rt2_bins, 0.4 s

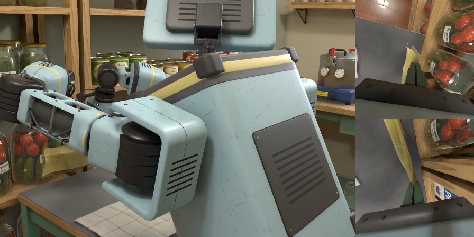R 650 -103 171, 26 0 -96, 96 1 26, 2. L 648 77 174, 26 0 -97, 97 0 26, 2. Base. Camera -450 751 575, 63 -73 -25, -75 -66 3

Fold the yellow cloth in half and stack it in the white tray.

0 128 128 128 128 128 128 245 128 128 128 128 128 128 247 128 100 128
